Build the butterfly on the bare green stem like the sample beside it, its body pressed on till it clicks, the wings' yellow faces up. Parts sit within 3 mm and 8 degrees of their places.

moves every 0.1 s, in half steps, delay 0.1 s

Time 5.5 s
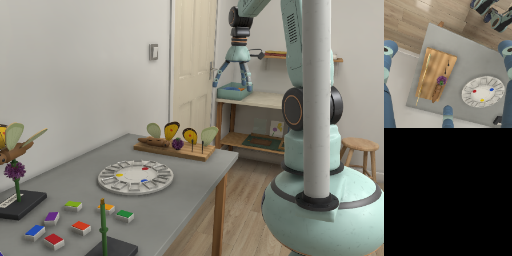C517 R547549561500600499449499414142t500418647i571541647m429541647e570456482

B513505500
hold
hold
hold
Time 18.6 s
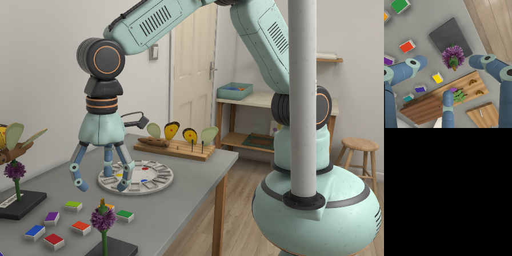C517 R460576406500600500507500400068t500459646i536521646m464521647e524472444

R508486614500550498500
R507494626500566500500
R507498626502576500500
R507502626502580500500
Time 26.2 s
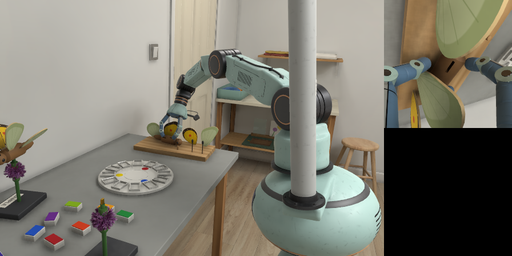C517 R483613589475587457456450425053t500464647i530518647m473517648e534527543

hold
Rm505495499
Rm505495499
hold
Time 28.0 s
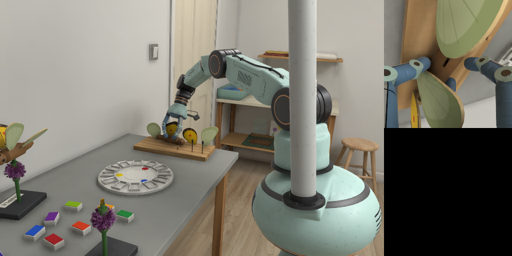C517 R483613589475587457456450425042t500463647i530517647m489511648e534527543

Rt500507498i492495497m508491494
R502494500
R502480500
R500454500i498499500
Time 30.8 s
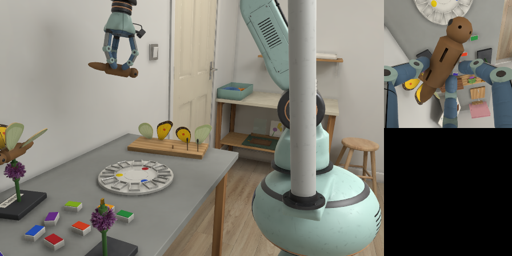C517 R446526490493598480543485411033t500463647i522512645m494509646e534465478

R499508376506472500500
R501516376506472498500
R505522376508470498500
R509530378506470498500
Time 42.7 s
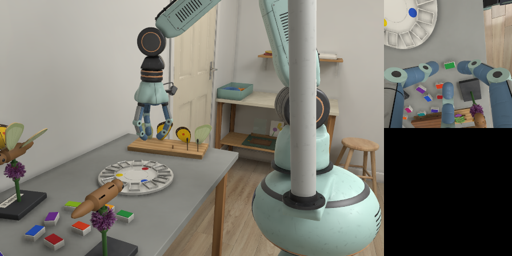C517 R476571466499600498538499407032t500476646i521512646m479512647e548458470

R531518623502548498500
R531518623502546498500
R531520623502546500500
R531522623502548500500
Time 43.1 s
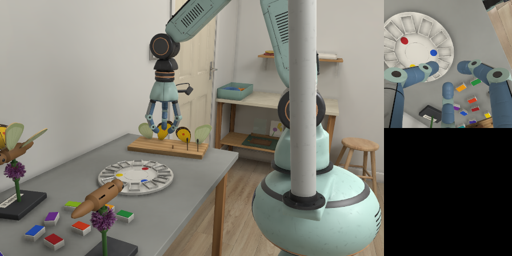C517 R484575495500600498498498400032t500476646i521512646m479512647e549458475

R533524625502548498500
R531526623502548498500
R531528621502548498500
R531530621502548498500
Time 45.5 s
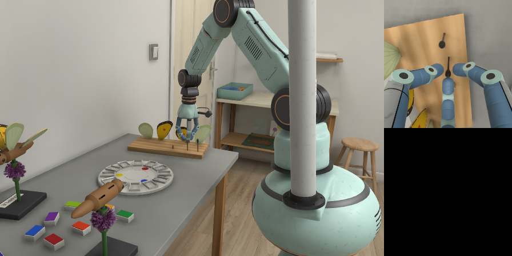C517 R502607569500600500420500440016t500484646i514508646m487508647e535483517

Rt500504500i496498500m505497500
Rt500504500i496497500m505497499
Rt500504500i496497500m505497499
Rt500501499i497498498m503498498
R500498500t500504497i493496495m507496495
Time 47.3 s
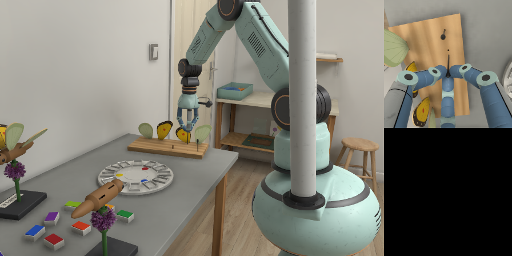C517 R502596569500600500420500440004t500489646i509506646m493504646e537478513

R484452443494490500500
R475446417492482500500
R470446401488472502500
R466450393486466503500
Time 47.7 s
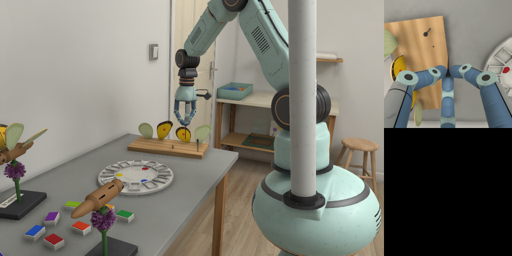C517 R498587557500600496425498434004t500489646i509506646m493504646e540471504

R462454386484464503500
R462458386482464503500
R462462384482462505500
R462464382482462507500
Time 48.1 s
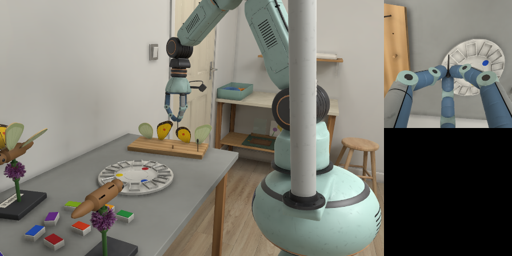C517 R491576533500599486445488417004t500489646i509506646m493504646e542465492

R464466383482464509500
R464468383482464509500
R463470380484464511500i494496497m507498497
R463472380484466511500
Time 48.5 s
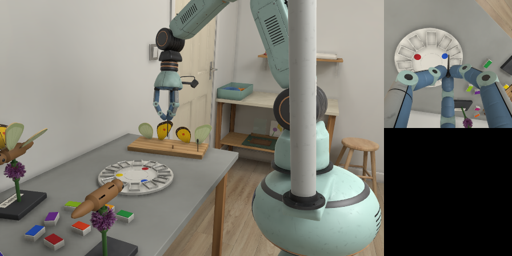C517 R484569510499597476467477408004t500489646i509506646m493504646e545461483

R461474376481464513500
R461476378481464513500
R463478380483466515500
R463480378483466517500
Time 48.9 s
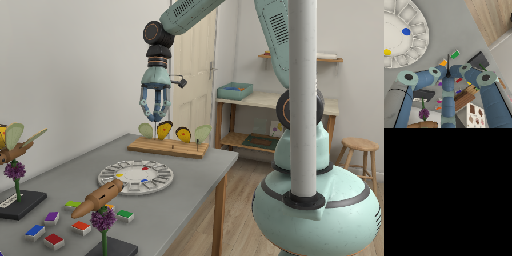C517 R476563480500593463498463407004t500490646i510506646m493504647e546459477

R463484376481466517500
R463488376481466519500
R463492378483468519500
R467498379485474517500
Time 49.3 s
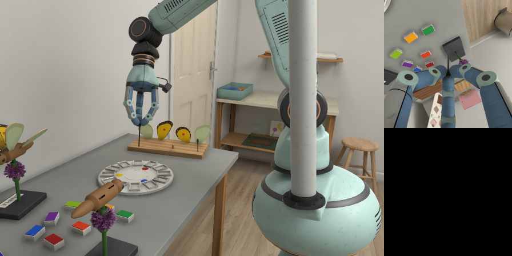C517 R469559454499588452527454415004t500490646i510506646m493504647e543460473

R470506387487480514500
R476516407492486510500
R485524429496492506500
R492524456
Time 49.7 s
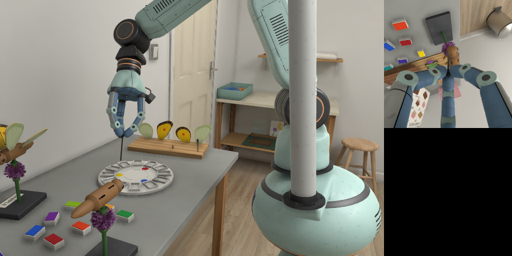C517 R463560430499584445544451425004t500490646i510506646m493504647e537462468

R497522478
R500512492
hold
hold
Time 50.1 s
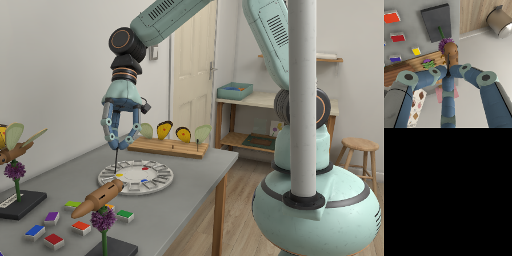C517 R462564423499583445546451426004t500490646i510506646m493504647e534463466

hold
R500496504
R500494506
R500494504
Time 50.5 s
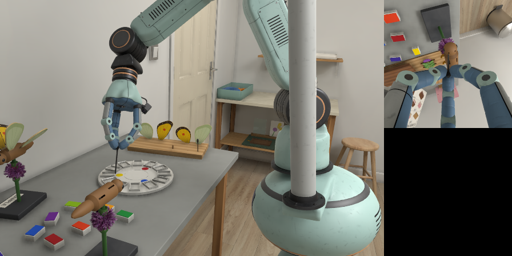C517 R462564424499583445546451426004t500490646i510506646m493504647e534463466

hold
hold
hold
R500500496
R500500494
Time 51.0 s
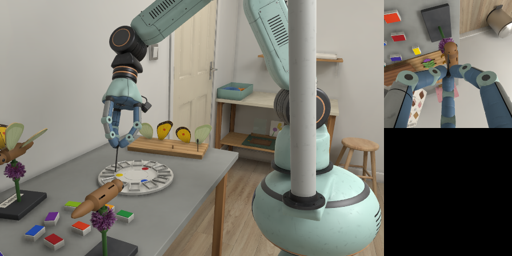C517 R462563424499583445546451426004t500490646i510506646m493504647e535463466

R500504494
R500506494
R500512492
R500516490
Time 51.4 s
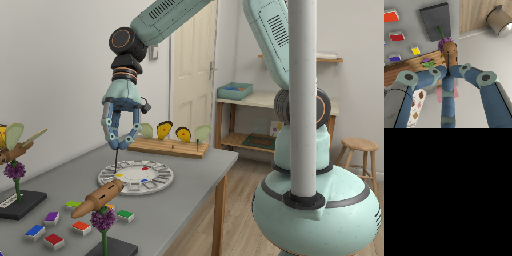C517 R462564423499583445546451426004t500490646i510506646m493504647e534463466

R498516490i493496496m505497497
R498512492
hold
hold
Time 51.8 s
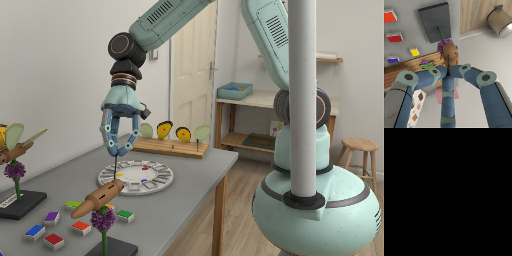C517 R462567421499583445546451426004t500490646i510506646m493504647e533464465

hold
R500506500496500500500
R498512498492498500500
R498514496
R500510496
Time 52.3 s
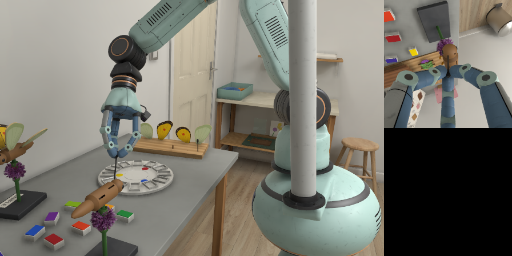C517 R462568420499582442546449427004t500490646i509506646m493504647e531465465

hold
hold
R500500500
hold
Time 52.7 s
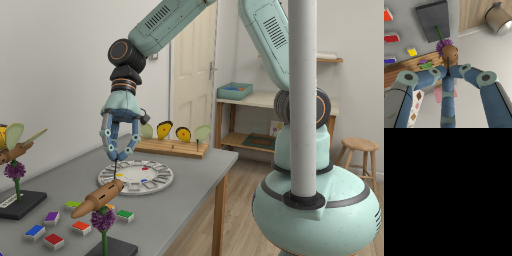C517 R462569420500581442546449428004t500490646i509506646m493504647e530465465

Rt500503498i495497497m505498498
Rt500501499i498499499m502499499
Rt500499500i501501500m499501500
Rt500497500i503502500m497502500
Rt500495500i504502500m495503500
Rt500494500i506503500m492504500
Ri503502500m494503500
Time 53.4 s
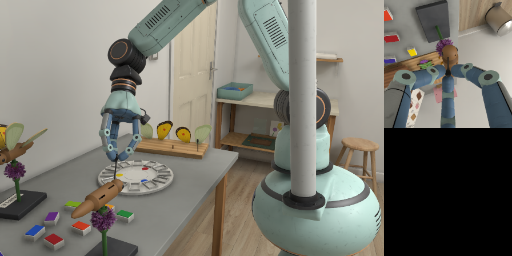C517 R462569420500581442546449428010t500486646i512507646m490506647e530465465

hold
hold
hold
R500490506t500494500i506503500m495503500
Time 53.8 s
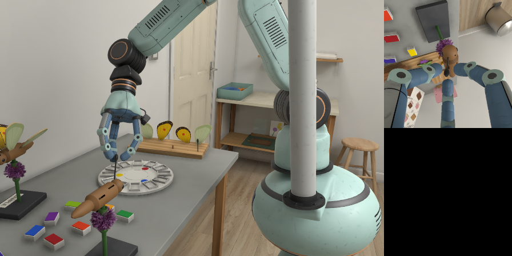C517 R462569420500581442546449428020t500482646i515509646m484509647e530465465

R499480516t500494501
R503472530500502500500
R510468546500504498500
R521472573502510494500m499501500
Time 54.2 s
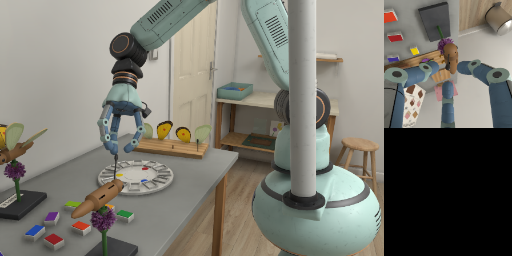C517 R462565425499581442545449427031t500476647i520512646m480511647e533464467

R530484595506516490500
R538494610509524486500
R542502616511532482500
R546508614513538480500
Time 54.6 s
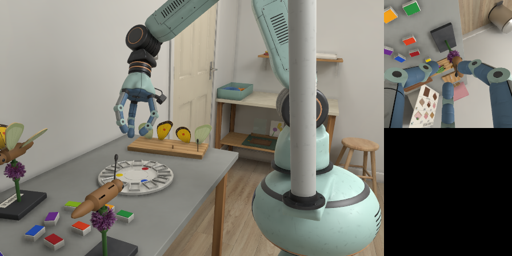C517 R468561443497583445533449421032t500476647i521512646m479512647e541460472

R548512616515540481500
R548516616515542483500
R548518616513542482500
R548520616513542484500
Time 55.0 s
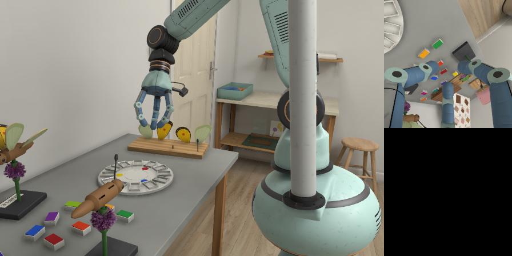C517 R477564468494588454502454411032t500476647i521512646m479512647e549458475

R548522616513542484500
R548524614513542486500
R548526614511542486500
R548528616510544488500
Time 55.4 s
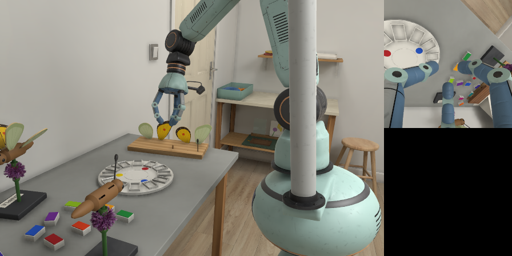C517 R487568493490592463469462413032t500476647i521512646m479512647e551458479

R546530614510544490500
R548532614512544490500
R548534612510544490500
R546536610510544492500
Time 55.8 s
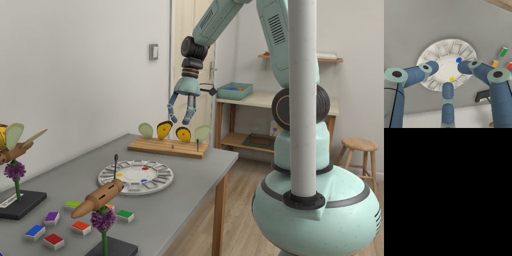C517 R498575521486596475437472428032t500476647i521512646m479512647e551459485

R546540614510546494500
R546542612510546496500
R544544608508544496500
R540548604508540496500
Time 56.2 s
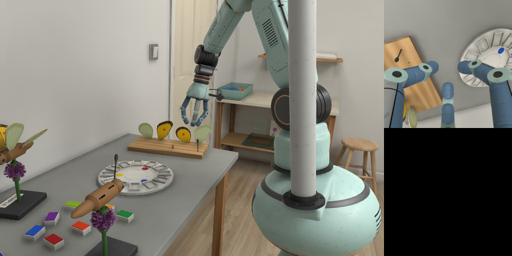C517 R507584545483597485415478451032t500476647i521512646m479512647e549464496

R534552597508534498500
R525550577506522500500
R518548555504514500500
R509538530
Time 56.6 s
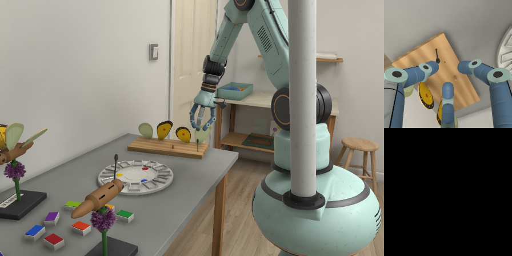C517 R514594564481598492407480470032t500476647i521512646m479512647e548471510

R501526514
R498514504500502500500
hold
hold
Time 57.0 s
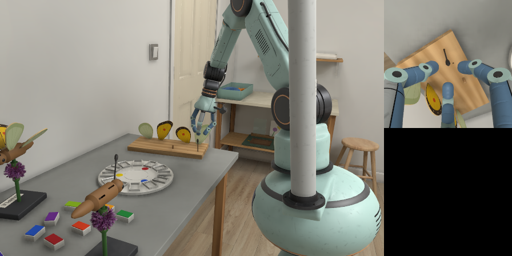C517 R514599567481598493406480472032t500476647i521512646m479512647e547475515

hold
R498510498t500506500i496498501m504497500
R496522498
R494532500t500506500i496497500m505497500
R494534500502500500500t500506500i495497500m505498500
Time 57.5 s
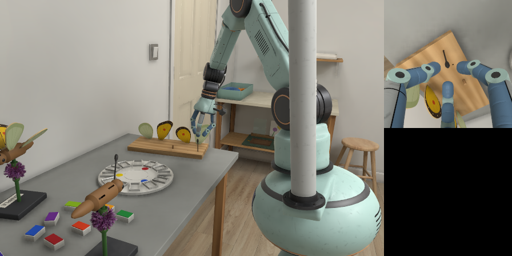C517 R514600567481598493406480472028t500479647i520511647m481511647e546476516

R494528498t500506500i495497500m505498500
R496520498t500506500i495497500m505497500
R498510500t500506500i494497500m505497500
R500504500t500506500i494497500m505497500
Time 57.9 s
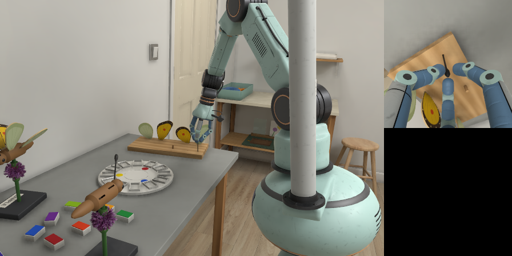C517 R513607566481598494406480472013t500488647i513508647m487508647e544479518

Rt500501499i494497499m505497499
Ri499499499m505497500
Rt500505498i495497497m504498498
Rt500510496i491495495m507496495
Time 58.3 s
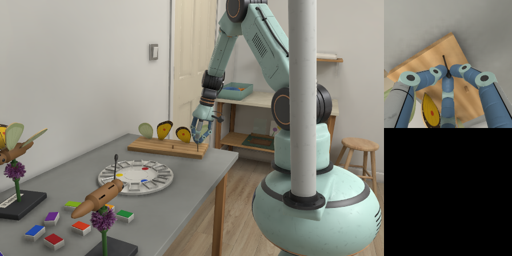C517 R513608566481598494406480472006t500490647i510506648m491505647e544479519

R500498500t500508497i493496496m504498496
R500488500t500506498m504497497
R500476500i493495496m505496497
R500464500
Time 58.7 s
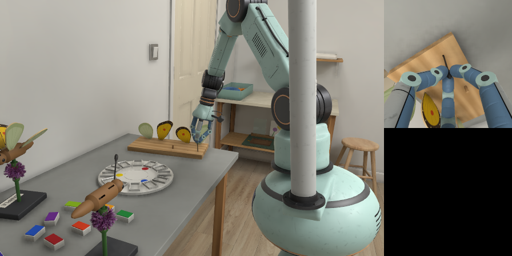C517 R513607566481598494406481472005t500492647i510506647m491505647e544479518

R500458500
R500464500
R500476500
R500488500
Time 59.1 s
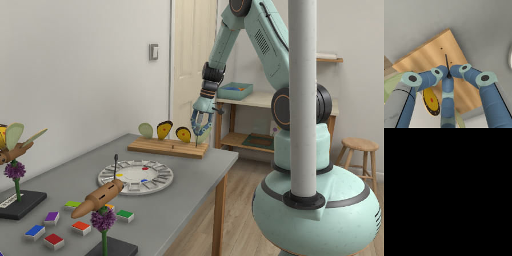C517 R513600566481598494406480472004t500491647i510506647m491505647e546475514

hold
hold
hold
R496492492
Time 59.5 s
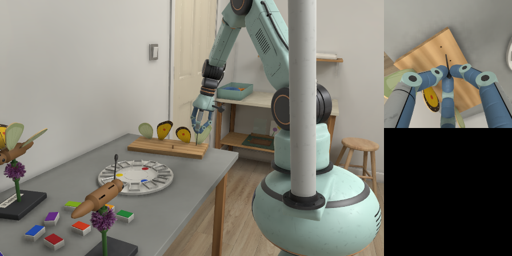C517 R513597566481598494406480472004t500491647i510506647m491505647e547474513

R495484480500498500500
R490476456500494502500i494495497m506498497
R483468431498488502500
R475462409496478504500
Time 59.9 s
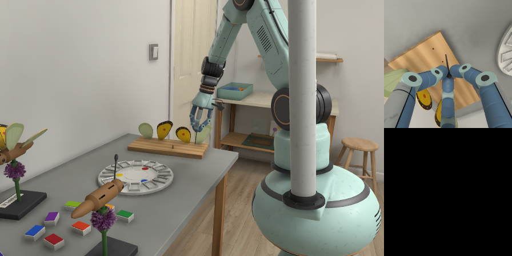C517 R511593559481598493407480469004t500492647i510506647m491505647e547471509

R472458393496470508500
R472458385496466510500t500506497i492495496m506496497
R472460383496462510500i491494495m506495496
R472460383496460512500t500507496
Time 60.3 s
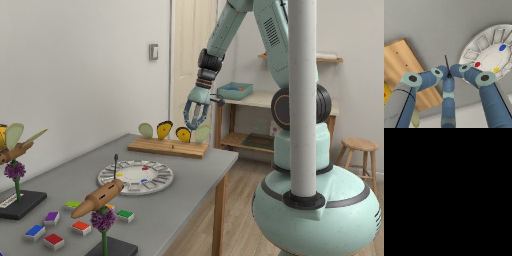C517 R506586539478597488416475453004t500492647i510506648m492506646e550462494

R470460383495462514500
R471462381495462514500
R471464381495462514500
R471464381495462516500
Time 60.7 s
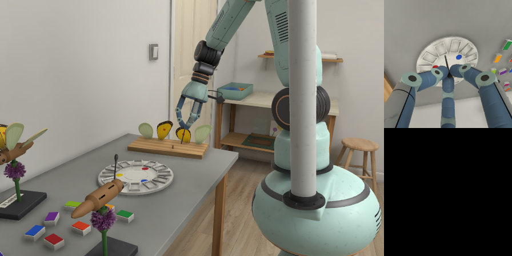C517 R500576510474594478438466429004t500492647i510506647m492505646e557457480

R469464381495464516500
R469466379497464518500
R469468381497464518500
R469468381497464520500
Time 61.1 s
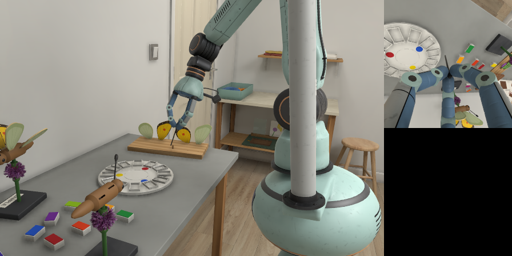C517 R493569483470590469463459416004t500492647i510506647m492505646e566454470

R467470381497464520500
R467472379497464522500
R465476379499466522500
R463478378499466522500
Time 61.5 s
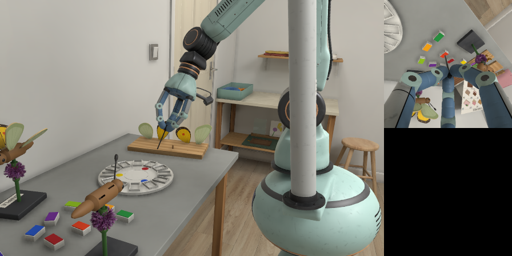C517 R487562458466586461492456411004t500492647i510506647m492505646e572453467

R463482376499466524500
R462490382499472520500
R462498392499480516500i490495495m506496497
R463510411498486512500
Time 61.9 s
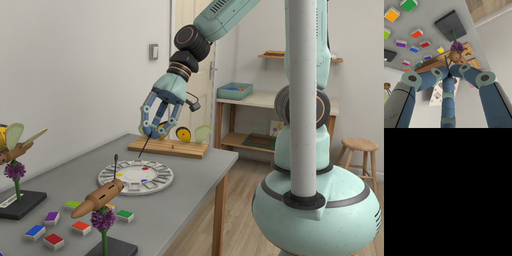C517 R479560432464581454519458411004t500492647i510506647m492505646e570453469

R468520437498492506500
R479524463
R487520483t501505497i492495495m506497497
R494510494t501505498i492495496m505497498
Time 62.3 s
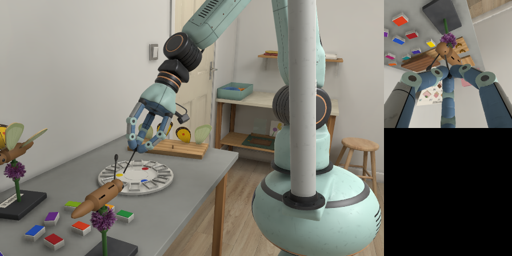C517 R474564420463579452525458413004t500492647i510506647m492505647e559455467

R498504500500500502500i493495496m504497498
R500500500
Ri493496496
hold
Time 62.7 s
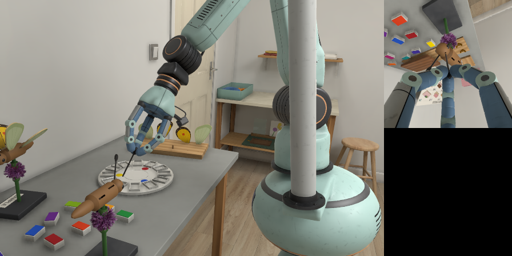C517 R474565419463579451525458413004t500492647i510506647m491505647e557455467

R500496502
R502492504
hold
hold
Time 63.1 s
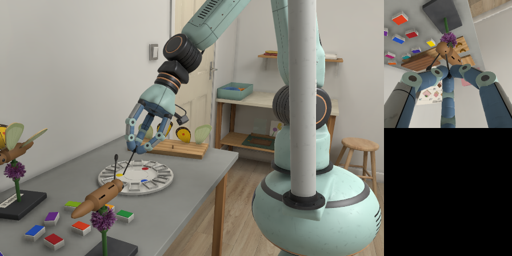C517 R474564420463579451525458413004t500492647i510506647m491505647e558455467

hold
R498504498
R496508496
R494512494
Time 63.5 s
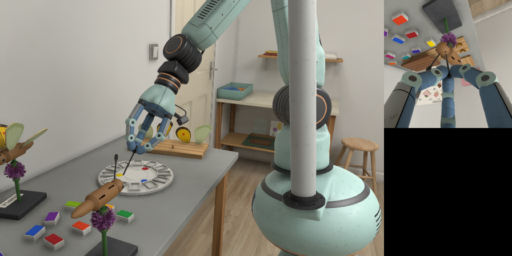C517 R474564420463579451525458413004t500492647i510506647m491505647e558455467

R492514494
R494514494
R496512496
R498506498
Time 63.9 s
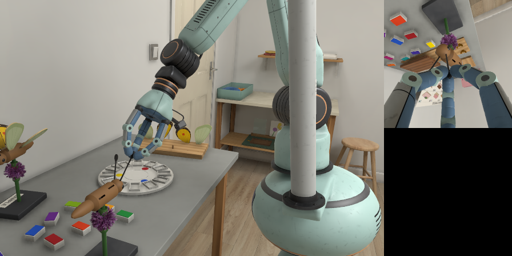C517 R472567418463579451525458413004t500492647i510506647m491505647e554455466

hold
hold
R498504498
R494510496498500498500
R494512494
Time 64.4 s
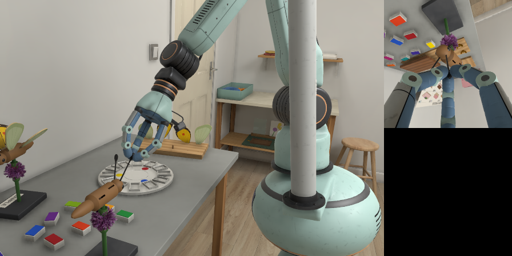C517 R472568418463579451525458413004t500492647i510506647m491505647e553456466

R496510496
R498504498
hold
hold
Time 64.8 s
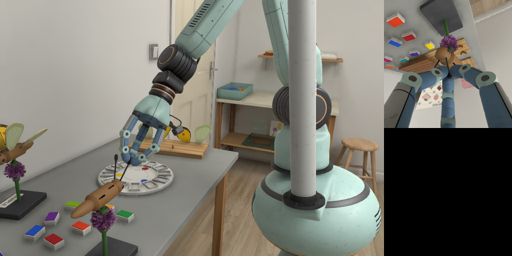C517 R471570417463579451525457413004t500492647i510506647m491505647e551457465

Rt500503498i495497497m504498498
Rt500501499i498499499m501499499
Rt500499500i501501500m499501500
Rt500497500i503502500m497502500
Rt500495500i504502500m495503500
Rt500491500i507504500m493504500
